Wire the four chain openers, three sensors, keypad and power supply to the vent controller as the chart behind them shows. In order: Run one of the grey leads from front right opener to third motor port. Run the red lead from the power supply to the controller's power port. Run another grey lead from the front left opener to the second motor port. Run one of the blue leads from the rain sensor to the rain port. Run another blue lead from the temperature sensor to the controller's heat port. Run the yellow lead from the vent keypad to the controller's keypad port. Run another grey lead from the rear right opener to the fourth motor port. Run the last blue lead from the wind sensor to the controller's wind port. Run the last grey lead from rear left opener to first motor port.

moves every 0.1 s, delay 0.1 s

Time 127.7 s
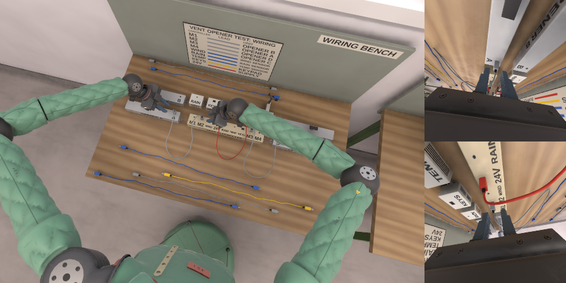C574 R494788362448584514475501403025e620718277 L442792375550585487525500597025e322694310

R515480475494500481500 L488475489505501519500
R517487471494501481500 L487477487505501519500
R519495467494501481500 L484485482505500519500
R520499464494500481500e492478511 L482492478506500520500
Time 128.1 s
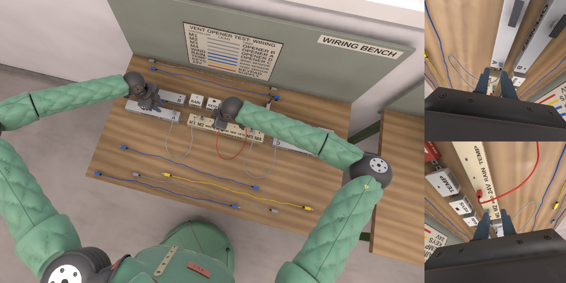C574 R500780351473596508474500403025e621703281 L436782371527596494526499597025e321683310

R520501463494500480500 L480498476506501520500
R520501463494500480500 L479500475505501520500
R520504464494501480500 L479503474505500519500e511494509
R519506466494501481500 L480504476505500519500e512493511
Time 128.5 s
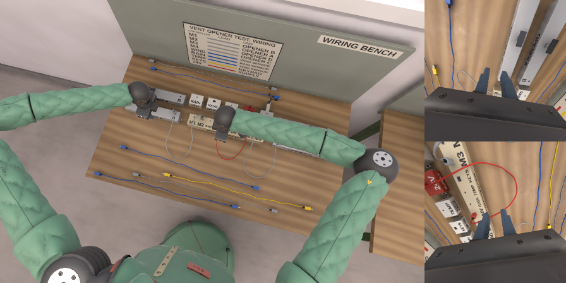C574 R509780336500600500474500404025e619694284 L428780362499600502527499596025e322678311

R519511466494500480500 L481508476505501520500
R519513468494500480500 L482512478505501520500
R518517467494501480500 L482516478505500519500
R518515468494501481500 L483515479505500519500
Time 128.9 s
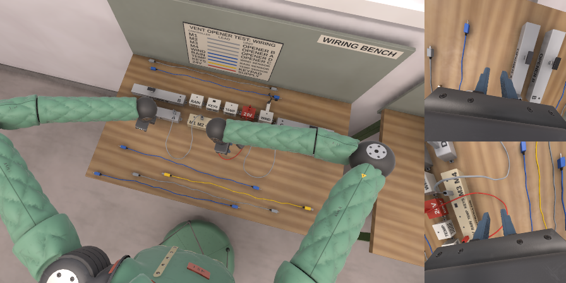C574 R517785323528596492473500404025e614691289 L419784352471595510528499596025e326676314

R517515468494500481500 L484516479505501519500
R517515467494500481500e476507516 L484516479505501519500e522524515
R517515467494501480500e475508516 L484515479505500520500e520527515
R516514469494501481500e470501519 L483514480505500519500e526520516
